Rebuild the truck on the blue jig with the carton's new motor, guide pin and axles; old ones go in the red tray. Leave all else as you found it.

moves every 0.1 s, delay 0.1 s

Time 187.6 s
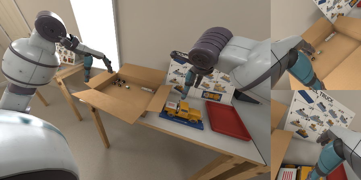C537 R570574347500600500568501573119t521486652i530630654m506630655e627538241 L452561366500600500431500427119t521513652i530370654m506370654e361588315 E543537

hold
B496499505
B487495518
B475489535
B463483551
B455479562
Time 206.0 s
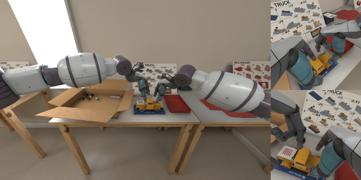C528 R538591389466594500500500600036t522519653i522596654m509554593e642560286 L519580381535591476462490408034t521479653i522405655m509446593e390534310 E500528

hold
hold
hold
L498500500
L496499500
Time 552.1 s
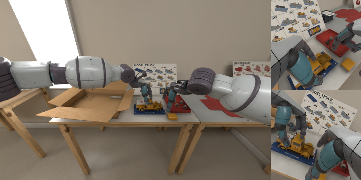C528 R549587369480597512502489599063t522501656i522612655m508554593e656554269 L523589384537590478462493408034t521480653i521405654m509446593e395526313 E500528

R528525494493498508500t500504499i500489500
R514532498497499504500t500508499i500495500
R505531500498500502500t500510500i500496500
R502522501t500511500
R501511501t500501500
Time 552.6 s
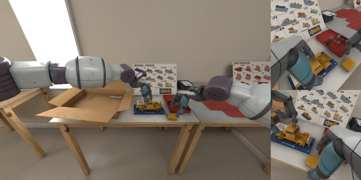C528 R563597365466594500500500600046t522510653i522598655m508554593e663556256 L522589384536591478462493408034t521480653i522405655m509446593e395526313 E500528

R500504501t500505500i501493500m500500498 Li498497500
Rt499500500i499500500m500500499
Rt500505500i500501500
R499502502t500502500i500501500m500500501
R496507505t500504500i500501500 Li499497499
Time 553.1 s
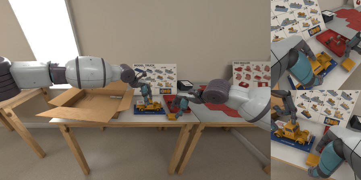C528 R563600365466594500500500600039t521516653i521595655m508554592e663557256 L522589384536591478462493408034t521480653i521405655m509446593e395526313 E500528

R493514508
R492521509e495506509
R492524507e495506508
R495523504501500500500
R498519502
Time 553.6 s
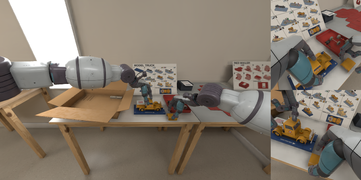C528 R560606367466594499500501600036t522519653i522596655m508554593e660560260 L522589384536590478462493408034t521480653i521405654m509446593e395526313 E500528

R500511501 Li499497501
R500504501
hold
hold
Rt500503500i500496500
Rt500505500i500495500 Li498497501
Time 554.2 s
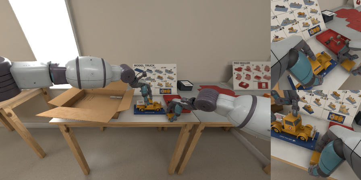C528 R559612368466594500500500600036t522519653i522596655m508554593e660562260 L522589384536590478462493408034t521480653i522405654m509446593e395526313 E500528

Ri500495500
Rt500504500i501495500
Rt500504500i501495500
Rt500504500i501495500
Rt500504500i500495500
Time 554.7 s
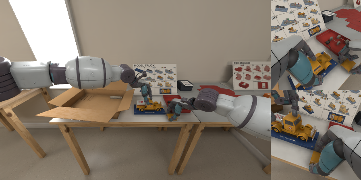C528 R559612368466594500500500600027t522525653i523589655m508554593e660562260 L522589384536591478462493408034t521480653i521405655m509446593e395526313 E500528

Rt500503499i500496499 Li499497500
Rt500512497i501488497m500500497
Rt502520495i503480495m500499496
Rt502524494i503478494
Ri503478494m500500496 Li499497500
Ri503478494m500500496
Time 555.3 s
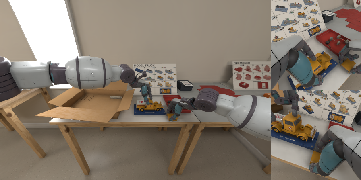C528 R559612368466594500500500600022t522528653i523586654m509554589e660562260 L522589384536591478462493408034t521480653i521405655m509446593e395526313 E500528

Rt502523495m500500496
Rm500500496
R501498501 Li498497500
R501491501m500500496
R500480501
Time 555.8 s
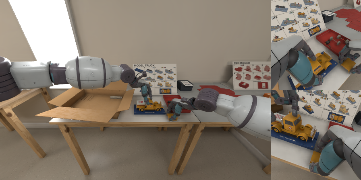C528 R559612368466594500500500600022t522528653i522586654m509554584e660562260 L522589384536590478462493408034t521480653i521405655m509446593e395526313 E500528

R499467501m500501497
R498460503
R495462505e497485510 Li499496500
R487472513m500501498e491491519
R478485524e482499531
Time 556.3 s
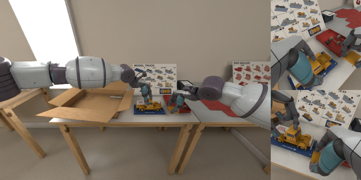C528 R558596369466594501500499600022t522528653i522586654m509555580e660557262 L522589384536591478462493408034t521480653i521405655m509446593e395526313 E500528

R469496532e474505540
R465500536e470504543 Li499498500
R466501534
R471502529500500499500
R480505520
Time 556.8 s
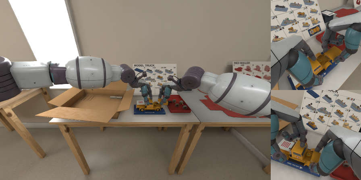C528 R543591384466594500500501600022t522528653i522586654m509556578e647558281 L522589384536590478462493408034t521480653i522405654m509446593e395526313 E500528

R490508511
R497508504
hold
R500501501
hold
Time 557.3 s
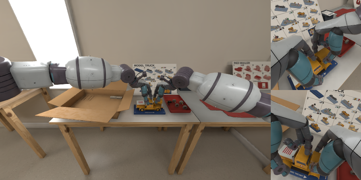C528 R537594389467594499500501600022t522528653i522586654m509556578e641560287 L522589384536591478462493408034t521480653i521405654m509446593e395526313 E500528

Li498497501
R500502501500501500500
R498503502499502499500
R497507502499502498500
R497511502
R499514501 Li499497500
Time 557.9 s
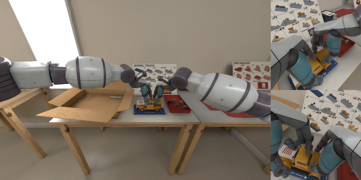C528 R536596390468595500502501600022t522528653i522586654m509556578e641560288 L522589384536590478462493408034t521480653i521405655m509446593e395526313 E500528

R500514501
R500513501e501502499
R500511501
R501507501
hold
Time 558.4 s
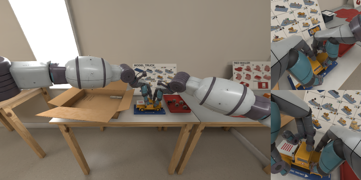C528 R536601390468595500502501600022t521528653i522586654m509556578e640562288 L522589384536591478462493408034t521480653i521405655m509446593e395526313 E500528

R500502501
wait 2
R500501501t501512498i502488498
Rt499500500i500499500
Rt500499500i500501500
R500501501
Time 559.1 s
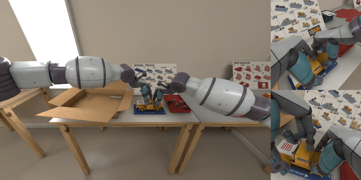C528 R536601390468595500502501600024t521527653i523586655m509556578e640562288 L522589384536591478462493408034t521480653i521405655m509446593e395526313 E500528

Rt501500500i500501500
R500500501t501499500
R500493501t500495500i499505500m500500501
R501486500t500493500i499508500m500499507
R502481497498499499500t500495500i499507500
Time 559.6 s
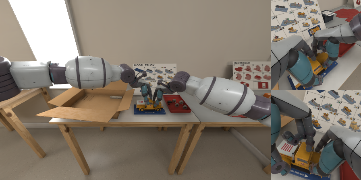C528 R536599390468595500502501600029t521524653i522590655m509556579e640561288 L522589384536590478462493408034t521480653i521405655m509446593e395526312 E500528

R504481493496498499500t500498500i500503500m500500507
R507487486493497498500m500500507
R510496480491496497500t500501500m500500507e506489495
R509504484492496498500
R506510493m500500503
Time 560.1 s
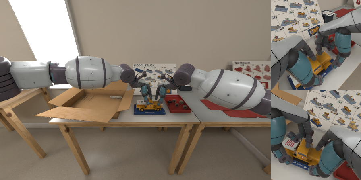C528 R540593382472595489498511599034t521520653i522595655m509555591e642557287 L522589384536590478462493408034t521480653i521405655m509446593e395526313 E500528

R502514498
R500513501
R500512501
R500515500
R500515500
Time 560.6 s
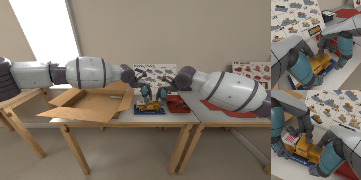C528 R541596382472595488497512599033t521521653i522594654m509554593e643558286 L522589384536591478462493408035t521480653i521404655m509446593e395526313 E500528

hold
Ri499502501 Li499499500
Ri499503501
R499512500t500498500i498505501 L500506501
R499506500t500495500i498510500 L500500501i499500500
R500497500t500492500i498514500 L499491502e502492500
R503479498i499515500e500487502 L493479505499499502500e498485496
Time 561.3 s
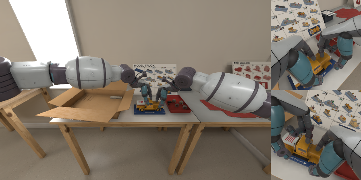C528 R541596381472595489497511599035t521519653i521594655m509554593e643558286 L522589384536591477462492408035t521480653i521403655m509446593e395526313 E500528

R508462493499500499500i499512500e504480498 L483472507501498502500i500501500e492483493
R519457482502500498500i501500500e515480485 L468478510502496503500e482487489
R530466472503501498500i501495500 L455491513503494504500i500501500e478493486
R538474468504501497500i501494500 L448499518504493505500e475495484
R539478467505501497500 L447500520504493505500e475495483
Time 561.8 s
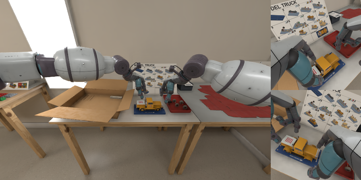C528 R548580374474596490498510600048t521513653i521607655m509555593e649550279 L510579388533592481468492405035t521480653i521404655m509446593e389519308 E500528

R538480468505501497500 L447501519504493505500i500501500e477497484
R535482470504501498500 L447501518504493505500e477498483
R527486477503501498500 L447501519504493505500e481497485
R517491485 L448505519504493505500e482500486
R508496494 L457517516503494504500e485507490
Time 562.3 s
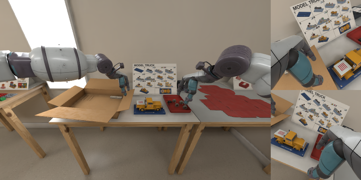C528 R567570359478598500500500600046t521513653i521604655m509555593e663546258 L481580398527596492481497402034t521480653i521405655m509446593e376518299 E500528

L468532512502496503500e490512495
L483545506501498502500e496517501
L495548502e499519504
L500539500e501515504
L500524500
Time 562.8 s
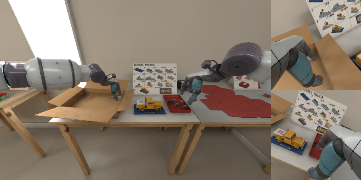C528 R569569357478598499500501600046t521513653i521604655m509555593e664545255 L466597403523597497488500401034t521480653i521405655m509446593e372525297 E500528

L500511499
hold
hold
hold
L500501500
R500500500
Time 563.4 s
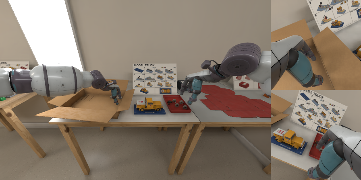C528 R569569357479598499500501600046t521513653i521604655m509555593e664545255 L466603403523597497488500401034t521480653i521405655m509446593e372528297 E500528

R500499499
hold
hold
hold
L507500500
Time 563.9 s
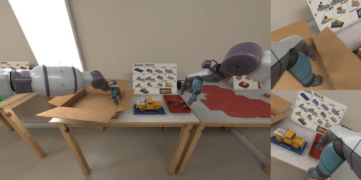C528 R569569357479598499500501600046t521513653i521604655m509555593e664545255 L466603403523597497488500401034t521480653i521405655m509446593e372528297 E500528

L513500500
L516500500
L515500500500499500500
L515500500
L515501499t501500500e510496507
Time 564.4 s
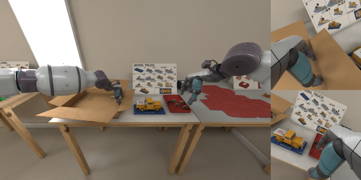C528 R569569357479598499500501600046t521513653i521604655m509555593e664545255 L472603403523597497488500401034t521480653i521405655m509446593e375528300 E500528

L514501500
L512500500
L508500500
L503500500t501499500
hold
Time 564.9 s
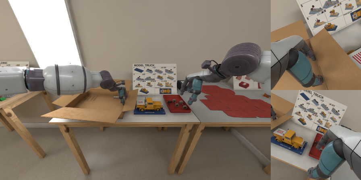C528 R569569357479598499500501600046t521513653i521604655m509555593e664545255 L478603403523597497488500401034t521480653i521405655m509446593e379527303 E500528

hold
L495494500t500502500i500498500
L491485500t500505500i500495500
R500500500 L487469500t500508500i500492500
L487456499e490481488
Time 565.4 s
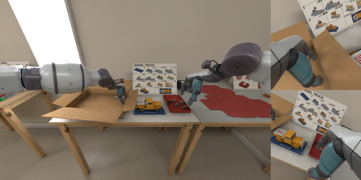C528 R569569357478598499500501600046t521513653i521604655m509555593e664545255 L476599403523597497489500401038t521482653i521402655m509446593e378526302 E500528

L489449495t500504500e492476488
L493450488500499501500e492476487
L494459472500498501500e485479481
L493470457500496501500e479481475
L492478448500495502500e476485472
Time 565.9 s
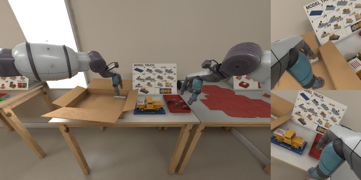C528 R569569357478598499500501600046t521513653i521604655m509555593e663545255 L471576395523597499491501400046t522487653i521397655m509446593e371515294 E500528

L492481445499495502500e477488472
L493483447499496502500e477497474
L494484451499496502500e480505479
L495489463499497501500
L496494477499498501500
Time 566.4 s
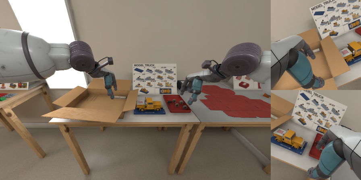C528 R569569357478598499500501600046t521513653i521604655m509555593e664545255 L468566370521598501499502400046t522487653i521397655m509446593e359512280 E500528

L498497490
hold
L501501500
L500501500499500500500
hold
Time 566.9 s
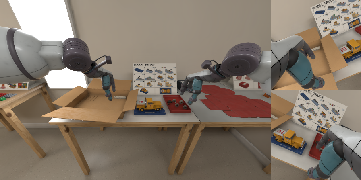C528 R569569357478598499500501600046t521513653i521604655m509555593e664545255 L467565364520598501501501400046t522487653i521397655m509446593e357512277 E500528

L500500500
hold
hold
hold
hold
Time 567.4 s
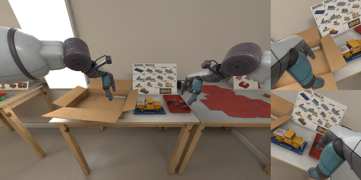C528 R569569357479598499500501600046t521513653i521604655m509555593e664545255 L467565364520598501501500400046t522487653i521397655m509446593e357512277 E500528

hold
hold
hold
hold
hold
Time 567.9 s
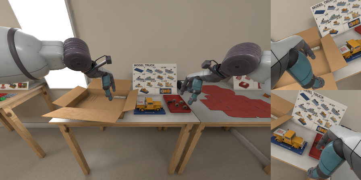C528 R569569357479598499500501600046t521513653i521604655m509555593e664545255 L467565364520598501501500400046t522487653i521397655m509446593e357512277 E500528

done
